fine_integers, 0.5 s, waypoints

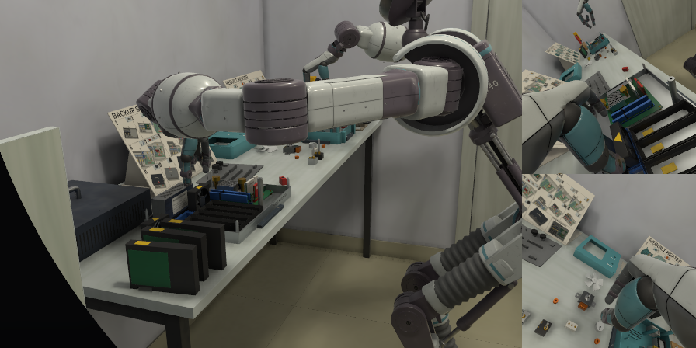R 586 -461 1011, 0 0 -100, 100 0 0, 2, tips 21 42 153, 24 74 155, 9 54 93. L 694 297 906, -1 -4 -100, -3 100 -4, 58, tips 21 -4 153, 21 -112 155, 9 -54 92. Base. Camera -33 1528 1325, 38 -88 -29, -92 -39 -4
58584,-46127,101135,-22230,-22131,8,197,2087,4183,15327,2378,7436,15500,852,5404,9276,69385,29714,90569,473,-31337,600,5836,2134,-429,15314,2140,-11167,15463,867,-5443,9242,0,0,0

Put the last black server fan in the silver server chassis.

58561,-46105,101128,-22231,-22132,10,191,2105,4221,15320,2340,7435,15493,852,5369,9299,69277,32474,90686,3500,-31228,671,4031,2147,-1796,15315,2143,-9882,15462,868,-5478,9230,11,-13,3
